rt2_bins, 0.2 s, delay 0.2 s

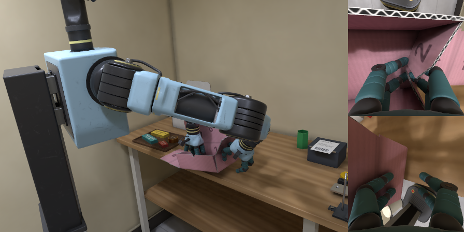R 524 -63 889, 9 62 -78, 32 -76 -56, 51, tips 18 -32 131, 19 35 131, -19 35 131, -19 -31 130. L 488 157 821, 0 0 -100, -22 98 0, 0, tips 17 10 130, 19 -2 127, -19 -1 127, -19 13 130. Base. Camera -121 -810 1410, 45 84 -31, 86 -50 -10

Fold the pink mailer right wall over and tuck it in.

0 135 107 129 143 130 129 110 128 126 128 128 128 128 128 128 128 128 126 128 131 132 141 128 129 129 255 128 128 128 128 128 128 128 128 128 128 128 128 128 128 128
